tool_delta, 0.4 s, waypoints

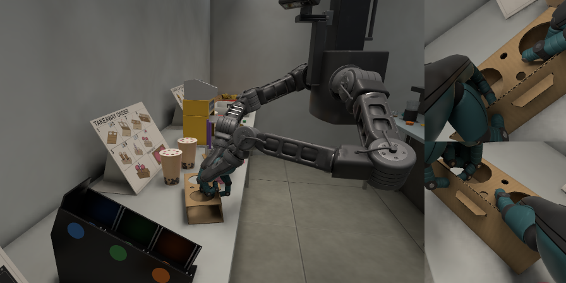R 25 456 930, 27 94 -22, -85 13 -50, 0, tips 54 105 72, 21 103 125, 0 87 123, -13 104 122. L 9 435 800, 5 100 0, 100 -5 2, 7, tips 17 -26 107, 19 -52 107, 7 -44 63, -10 -42 56. Camera 1246, 0 30 96, 100 0 0

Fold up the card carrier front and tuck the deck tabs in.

R496493515506502502500t501500501i500501500m499501499r499492503 L503509503500500500493t500496497i502508495m500500500r500501500
